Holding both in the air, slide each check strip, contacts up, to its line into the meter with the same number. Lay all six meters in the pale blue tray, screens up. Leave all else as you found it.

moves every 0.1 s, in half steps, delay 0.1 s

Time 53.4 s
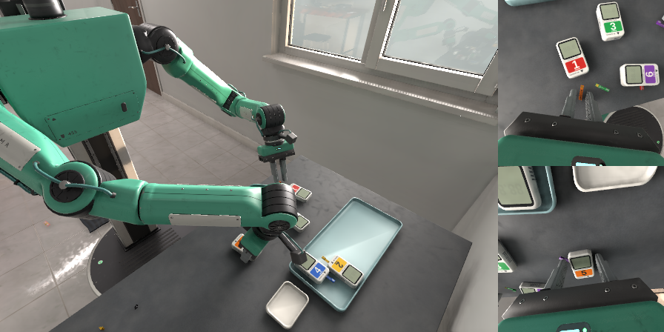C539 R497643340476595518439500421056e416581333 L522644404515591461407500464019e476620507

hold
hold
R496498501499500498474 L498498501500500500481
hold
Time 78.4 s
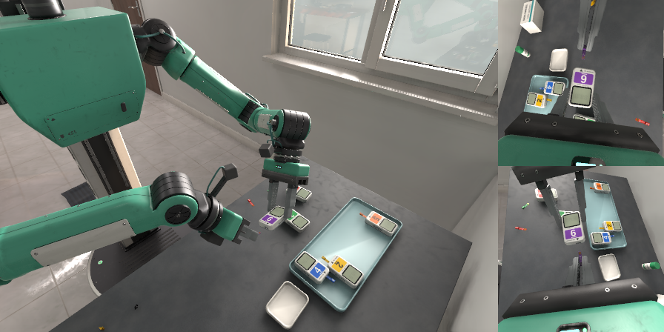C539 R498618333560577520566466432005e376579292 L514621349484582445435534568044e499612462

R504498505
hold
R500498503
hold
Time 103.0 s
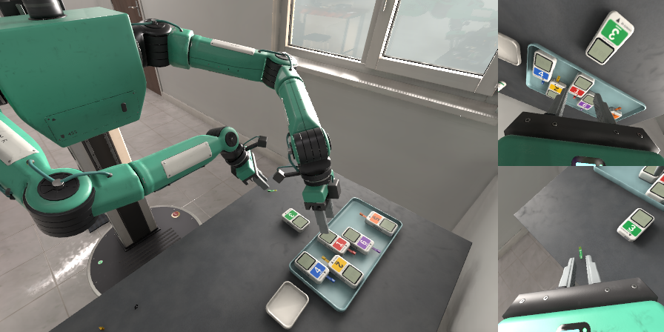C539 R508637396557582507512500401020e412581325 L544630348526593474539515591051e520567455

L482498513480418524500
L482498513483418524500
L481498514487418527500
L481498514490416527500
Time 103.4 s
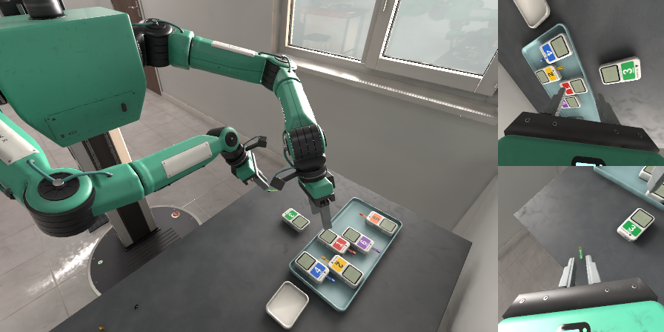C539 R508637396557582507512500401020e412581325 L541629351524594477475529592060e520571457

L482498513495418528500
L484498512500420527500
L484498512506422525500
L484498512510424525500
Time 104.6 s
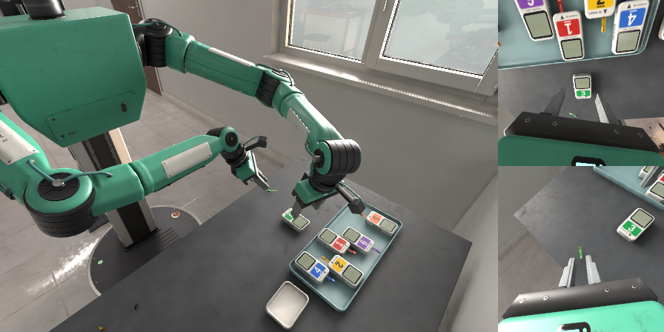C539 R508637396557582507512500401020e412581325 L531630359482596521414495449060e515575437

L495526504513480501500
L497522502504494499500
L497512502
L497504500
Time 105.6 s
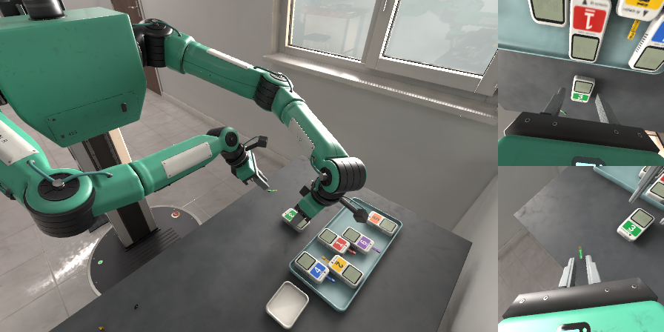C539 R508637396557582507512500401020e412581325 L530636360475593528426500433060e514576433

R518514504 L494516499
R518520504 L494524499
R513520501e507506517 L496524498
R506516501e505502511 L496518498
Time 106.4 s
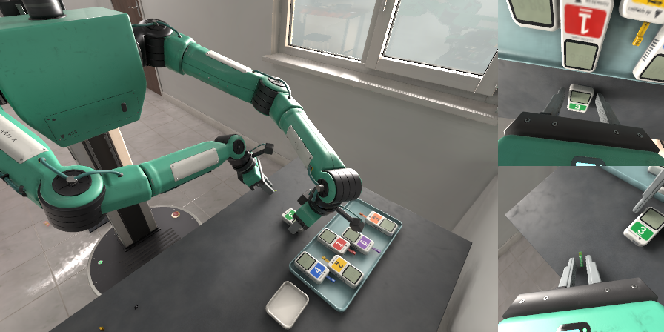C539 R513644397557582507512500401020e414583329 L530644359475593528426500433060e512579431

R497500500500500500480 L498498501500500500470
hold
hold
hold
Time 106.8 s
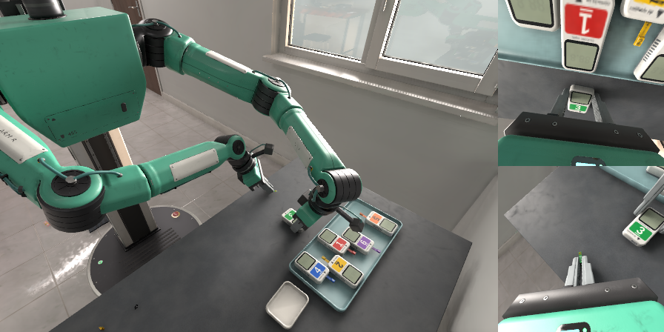C539 R513644396557582507512500401005e414583329 L530644359475593528426500433044e512579431

hold
hold
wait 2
L497484500
L497468500
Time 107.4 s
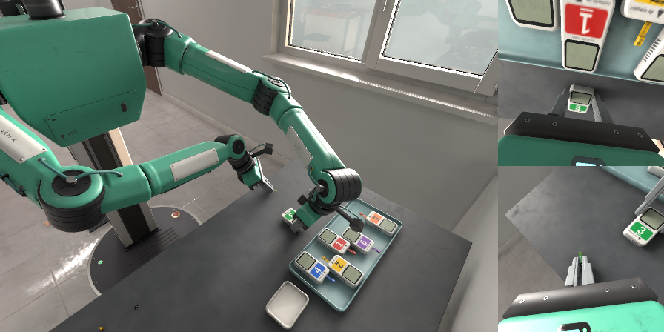C539 R513644396557582507512500401005e414583329 L530643359475593528426500433044e512579431

L500446503498496497500
R498498501 L503430508494490492500
R497486502 L510432517486474483500
R497468500 L517446527478458474500
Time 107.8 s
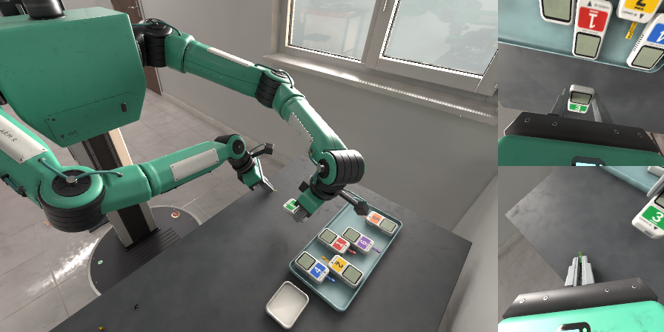C539 R513643397557582507512500401005e414583329 L531631360479595523430501429044e515575435

R499444496499498498500 L522464531473448473500
R501426487496496495500 L523476532471446477500
R504436455489488485500 L525484531468444483500
R511452420481480474500 L526484533469440491500
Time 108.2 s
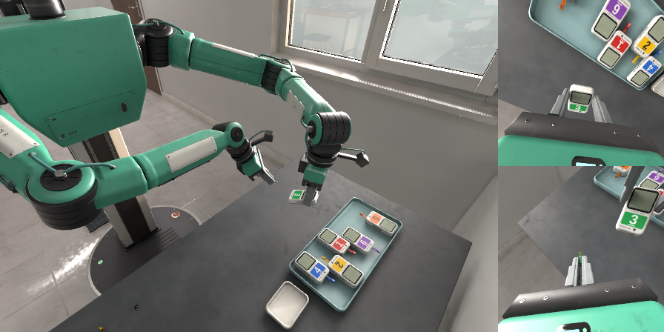C539 R513631394559580506515497401005e414577326 L537624367494600497463495407044e519573457

R516472399475476469500 L527482535468438501500
R518484398472476468500e459484443 L527482535469438508500
R521488416476480473500e468488459 L526486533474446512500
R524488441482486478500e482494478 L520488528479458512500
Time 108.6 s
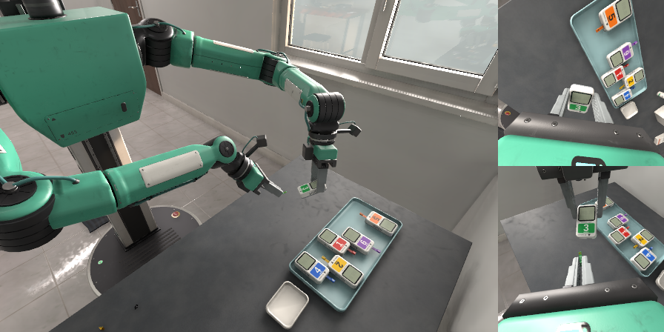C539 R517626373575566504528474408005e406572313 L543621375500596473510473404044e518574477

R522492472489492488500 L511492519487472509500
R516492496 L507494510492484506500
R511492505499500498500 L504496505
L500496503498498501500
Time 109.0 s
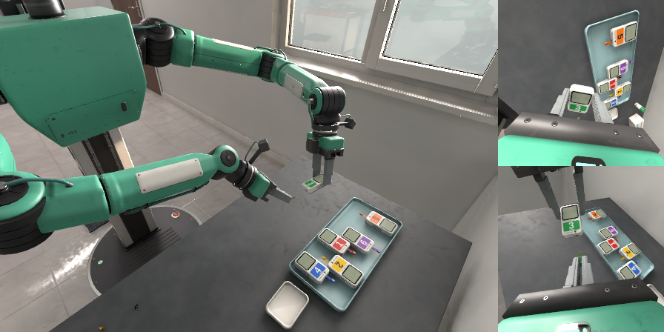C539 R522624368579561504531466411005e405570311 L547620378500593464530466411044e516573486

hold
hold
R498498501
hold
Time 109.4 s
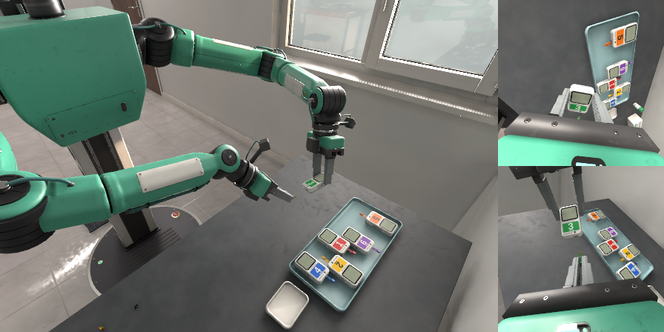C539 R523624368580560504531465411005e405570311 L547620379499593464530466411044e516573487

hold
hold
R500496503
R502496506
R505496506
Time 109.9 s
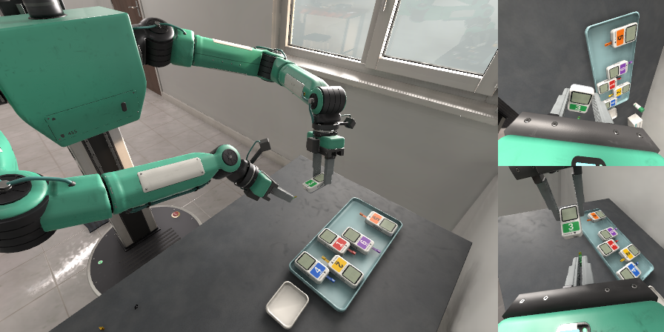C539 R523624368580561504531465411005e405570312 L547620379499593464530466411044e516573487

R506496508 L498496501500498500500
R505496506
R502496503
hold
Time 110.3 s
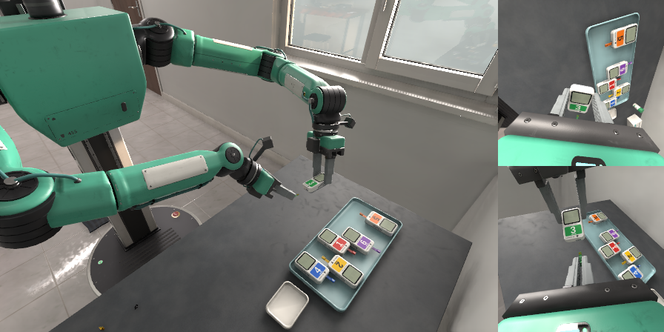C539 R525624370579561504531465411005e407570313 L547620379500593464531466411044e516573487

R498498501
hold
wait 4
R505492504
R513488508
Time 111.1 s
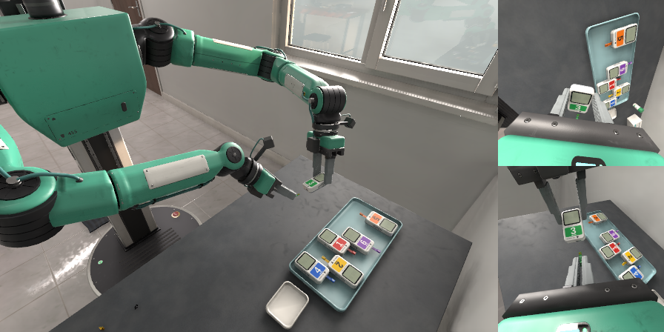C539 R525624370580561504531465411005e407570314 L547620379500593464531466411044e516573487

R518488512
R517490510
R512492506
R508494504
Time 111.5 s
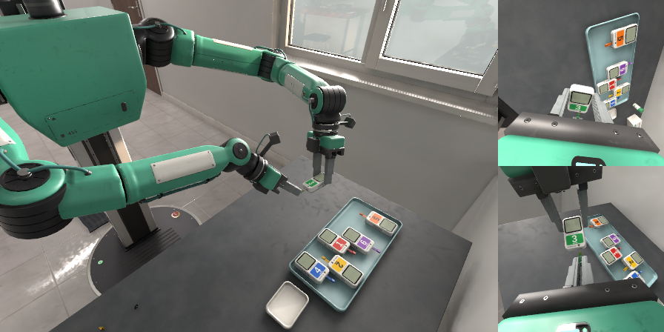C539 R529622372579561504531465411005e410569317 L547620379500593464531466411044e516573487

R505496504
R504496502
hold
R501496502
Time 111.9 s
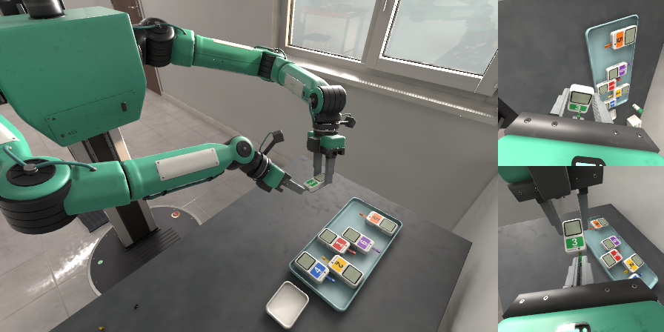C539 R531622373579561504531466411005e411569318 L547620379500593464531466411044e516573487

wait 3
R493498500
R485500496
R479504491
R475506489e486504483
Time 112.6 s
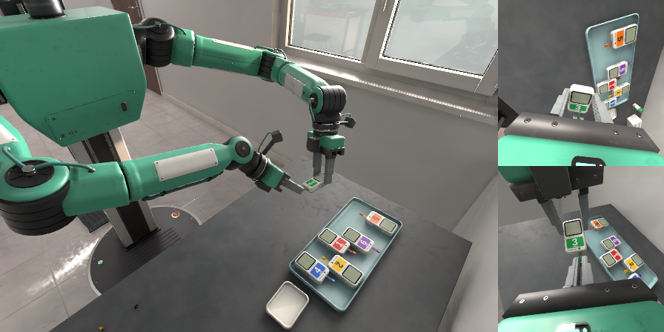C539 R530622373580561504531465411005e411569317 L547620379500593464531466411044e516573487

R477504492e491498487
R483502493
R488500497
R492500499
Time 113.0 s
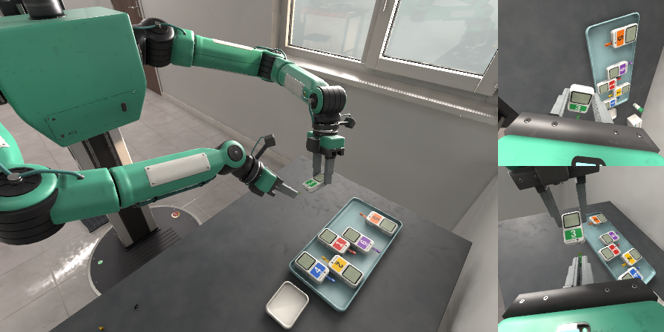C539 R526623370580560504531465411005e407570314 L547620379500593464531466411044e516573487

hold
hold
hold
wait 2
R505494504
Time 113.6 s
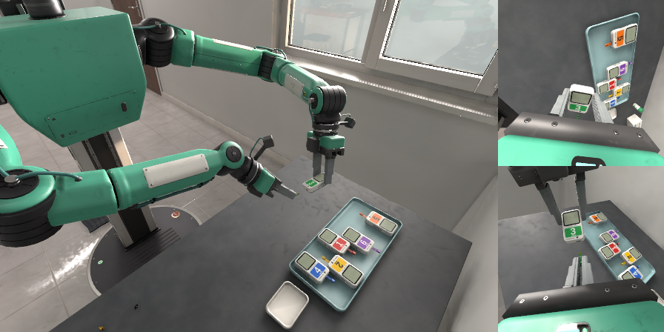C539 R525623370580561504531465411005e407570313 L547620379500593464531466411044e516573487

R516492508
R518490512
R517490510
R512492506
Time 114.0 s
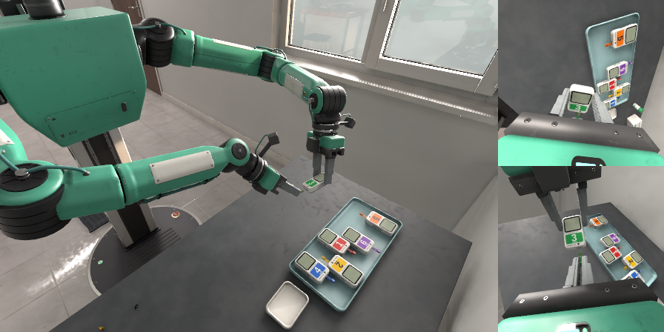C539 R529622372579561504531465411005e410569317 L547620379500593464531466411044e516573487

R508494504
R505496504
R502496503
R502496503
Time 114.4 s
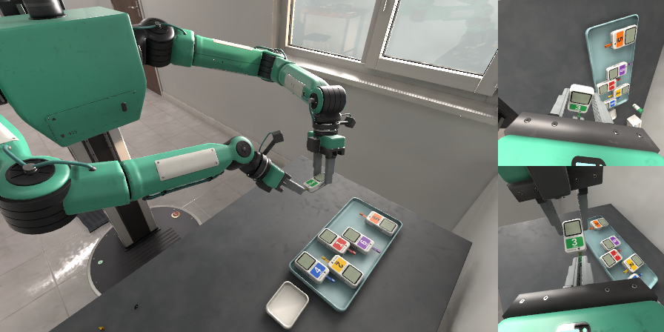C539 R531622373579561504531465411005e411568318 L547620379500593464531466411044e516573487

hold
L490498497
hold
hold
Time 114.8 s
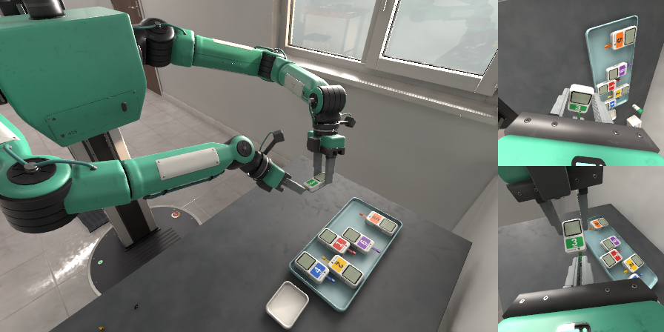C539 R531622373579561504531465411005e412568319 L547620379501593464531466411044e516573487

hold
R494498499
R486500495
R479504491
R473506490
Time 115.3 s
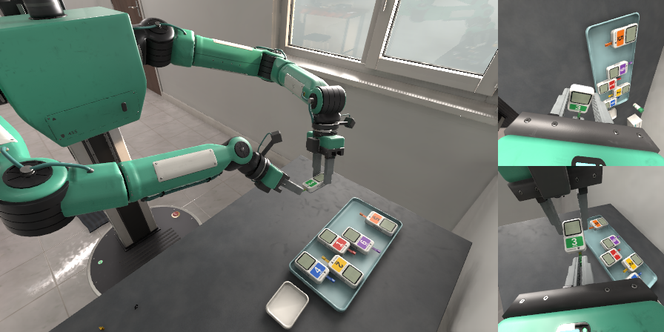C539 R529622372580560504531465411005e410569316 L546620379500593464531466411044e516573487

R477504492
R484502494
R488500497
hold
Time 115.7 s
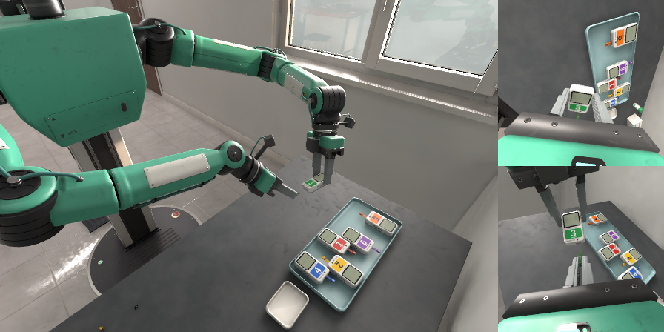C539 R526623370580560504531465411005e407570314 L546620379500593464531466411044e516573487

hold
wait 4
R505496504e509492509
R515494507
R517494510
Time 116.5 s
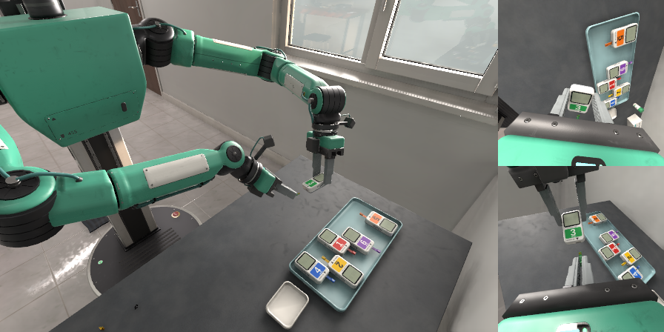C539 R526623370580560504531465411005e408570314 L546620379500593464531466411044e516573487

R516494508
R512492506
R508494504
R505496504
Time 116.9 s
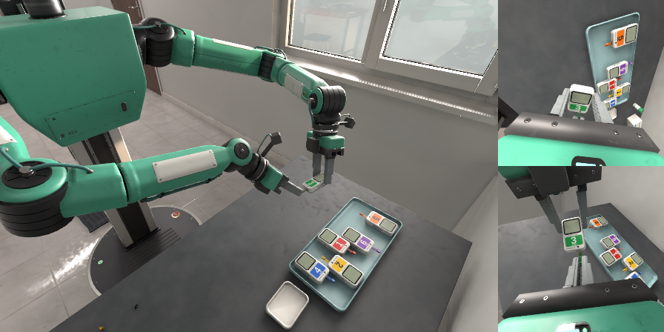C539 R530622372579561504531465411005e411569318 L547620379500593464531466411044e516573487

R502496503
hold
R501496502
hold
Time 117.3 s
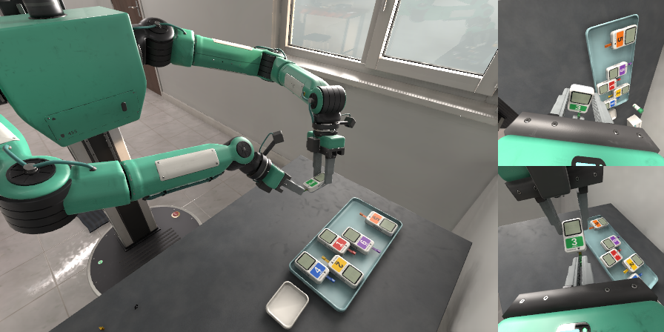C539 R531622373579561504531465411005e411569318 L547620379500593464531466411044e516573487

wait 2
R492498499
R485500496
R479504491
R475504489
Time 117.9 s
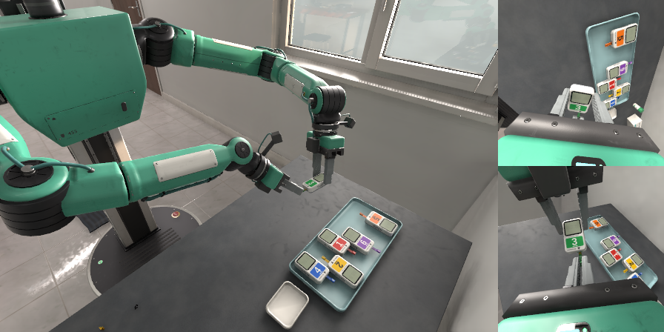C539 R530622372580561504531465411005e410569317 L547620379500593464531466411044e516573487

R476504490
R481502494
R489500498
R494498499
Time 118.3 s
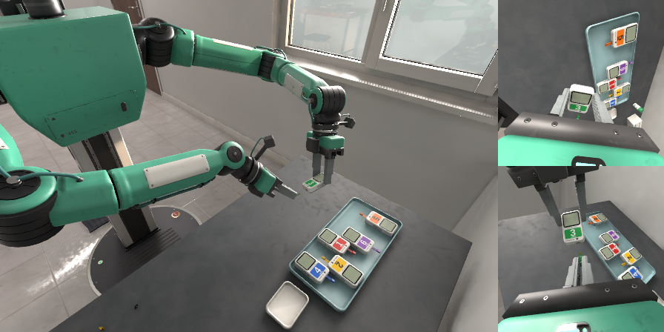C539 R525623370580560504531465411005e407570314 L546620379500593464531466411044e516573487

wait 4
R497498500
hold
hold
R504494505
R511490509e515490514
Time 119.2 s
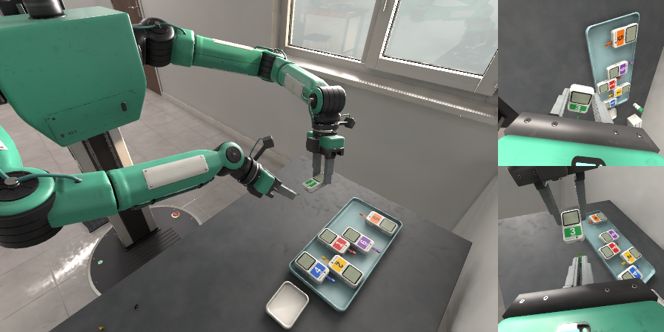C539 R525624370580561504531465411005e407571313 L547620379500593464531466411044e516573487

R518490512e518488519
R518492512e517494520
R513492508e514494517
R508492504
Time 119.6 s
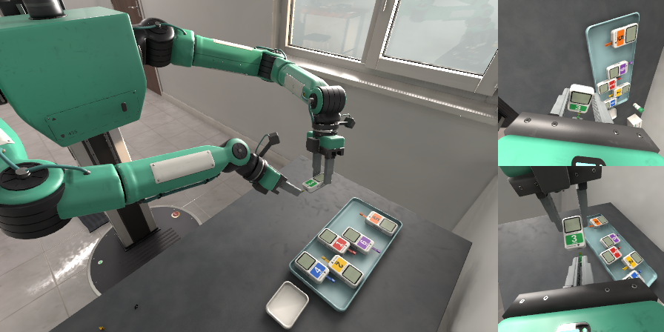C539 R529622372579561504531466411005e410569317 L547620379500593464531466411044e516573487

R502494503
R502496503
R502496503
hold
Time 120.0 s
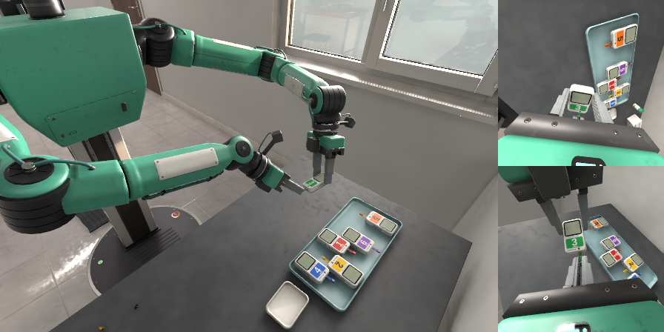C539 R531622373579561504531465411005e411568318 L547620379500593464531466411044e516573487

hold
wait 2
R493498497
R485500496
R477504492
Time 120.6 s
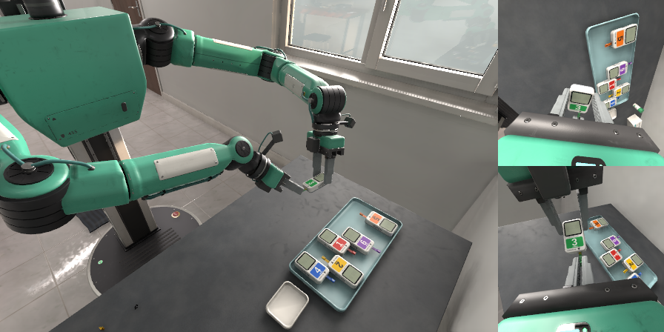C539 R530622373579561504531465411005e411568318 L547620379500593464531466411044e516573487

R473504490
R479504491
R483504493
hold
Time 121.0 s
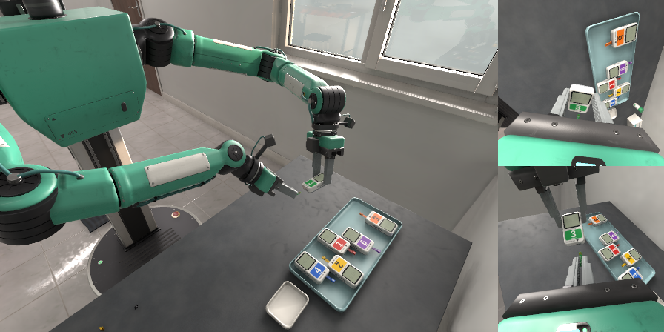C539 R525623370580560504531465411005e407570314 L546620379500593464531466411044e516573487

R493498497
R494498499
hold
hold
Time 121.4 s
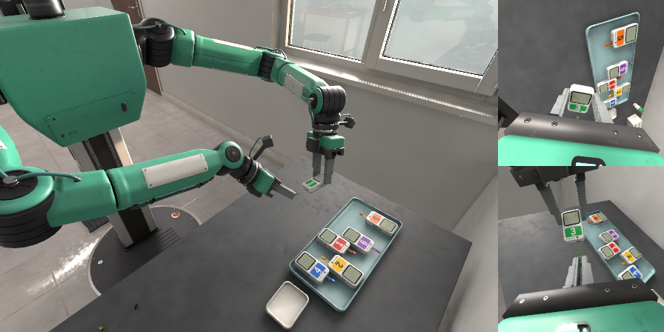C539 R525623370580561504531466411005e407570313 L547620379500593464531466411044e516573487

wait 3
R500500500
R500502500
R500502500
hold
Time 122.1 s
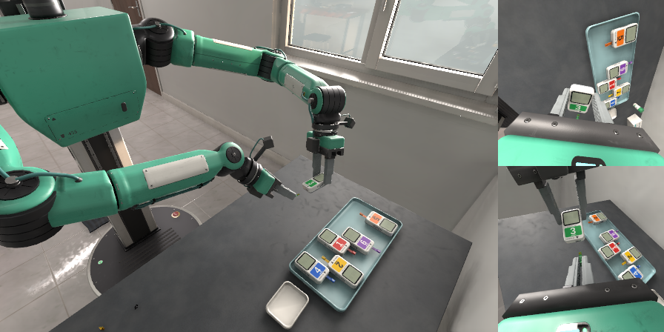C539 R525624370579561504531465411005e407570313 L547620379500593464531466411044e516573487

R497500500
hold
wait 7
R498496501
R496494501
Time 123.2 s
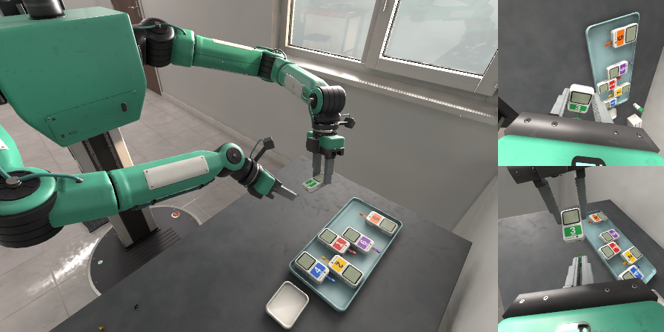C539 R525624370580561504531465411005e407571314 L547620379500593464531466411044e516573487

hold
hold
hold
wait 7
R506494505
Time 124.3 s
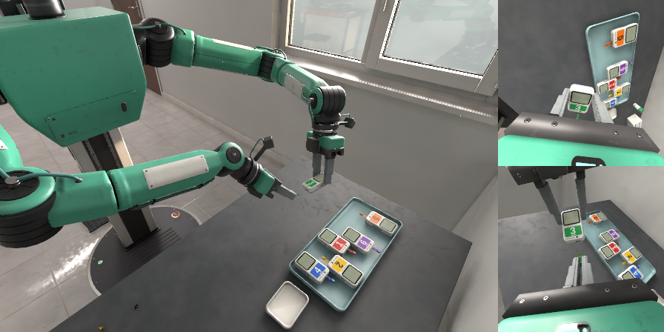C539 R525624370580561504531465411005e407570313 L547620379500593464531466411044e516573487

R514490509
R518490512
R519490509
R512492506
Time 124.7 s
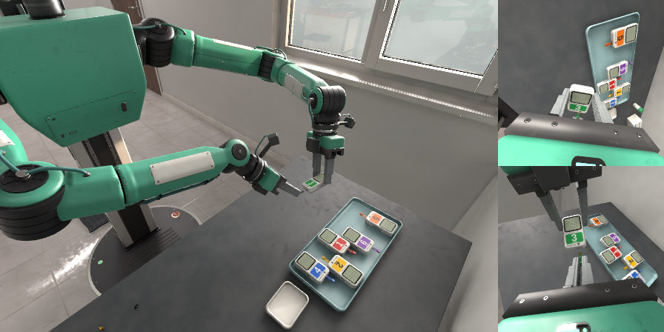C539 R529623372579561504531466411005e409570316 L547620379500593464531466411044e516573487

R506494505
R504496502
R504496502
L494498499
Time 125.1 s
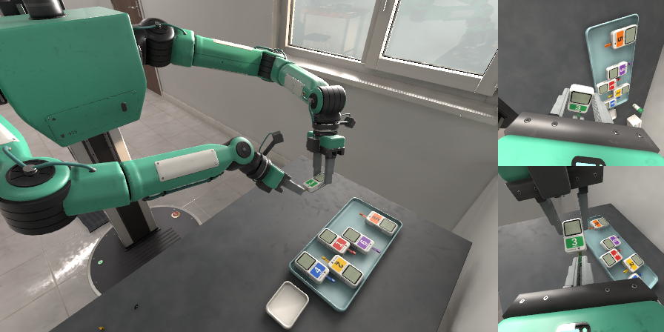C539 R531622373579561504531466411005e411569318 L547620379500593464531466411044e516573487

R501496502
R501496502
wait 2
R492498499e498498497
R485502496e494500492
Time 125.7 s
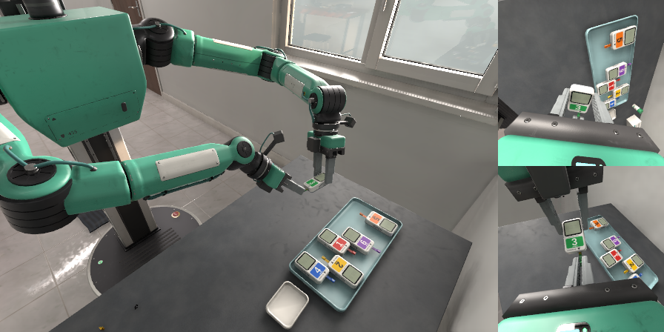C539 R531622373579561504531466411005e411569319 L547620379500593464531466411044e516573487

R479504491
R475504489
R477502492
R484502494
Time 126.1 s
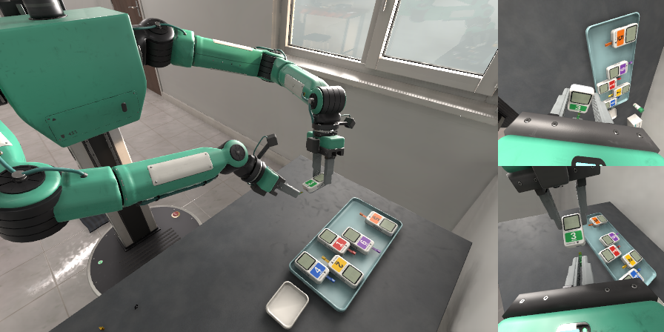C539 R527623371580560504531465411005e409569315 L547620379500593464531466411044e516574487

R489502495
R492500499
hold
hold
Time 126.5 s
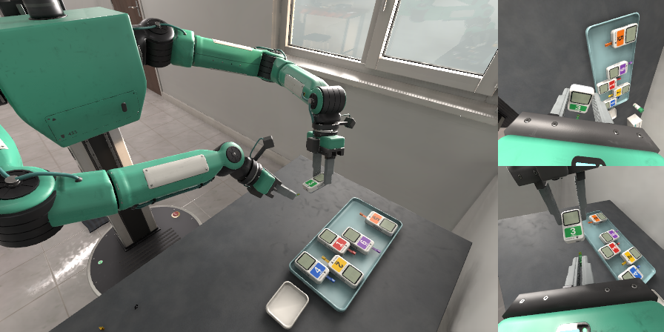C539 R525624370580561504531466411005e407570313 L547620379500593464531466411044e516574487

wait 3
R501498502
R504496502
R505496504
R506496505
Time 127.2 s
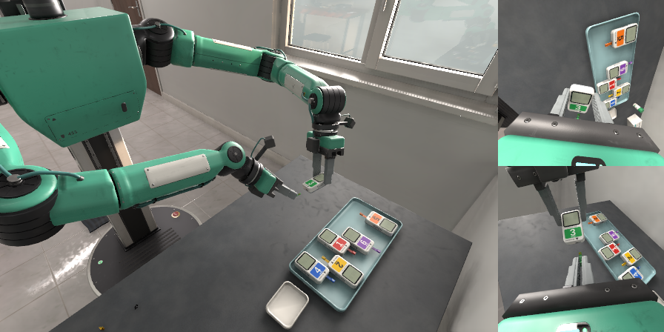C539 R526624370580561504531465411005e408570314 L547620379500593464531466411044e516574487

R505496504
R504496502
hold
hold
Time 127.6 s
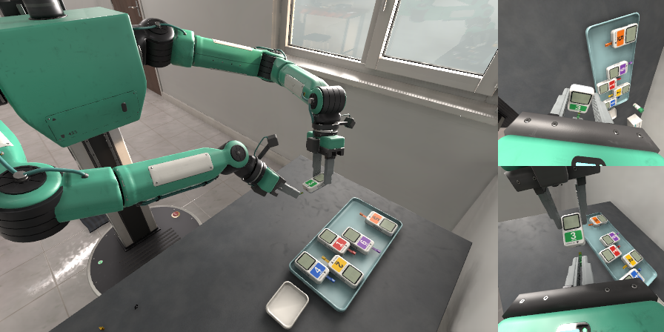C539 R528623371579561504531466411005e409570315 L547620379500593464531466411044e516574487

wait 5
R502496503
R506494505
R507494507
R506496505
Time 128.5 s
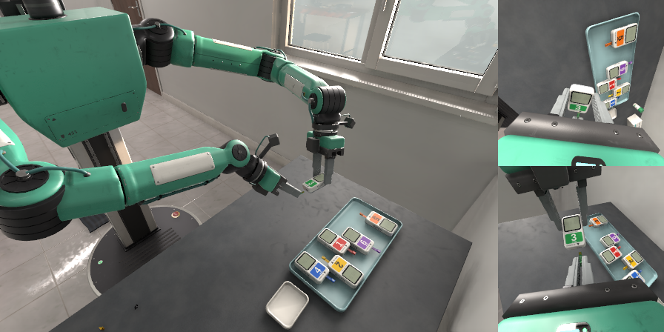C539 R529623372579561504531465411005e410569317 L547620379500593464531466411044e516574487

R506496505
R505494504
R504494502
R502496503
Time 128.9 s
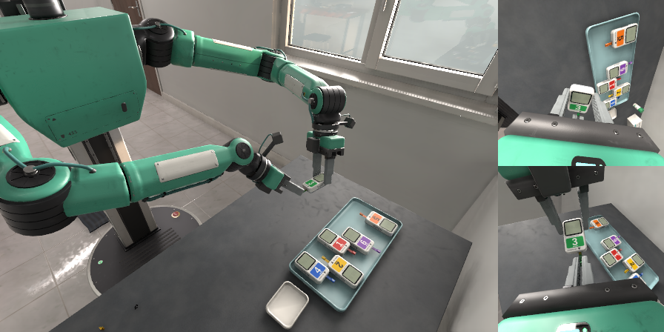C539 R531623373579561504531465411005e411569318 L547620379500593464531466411044e516574487

R502496503
hold
hold
hold
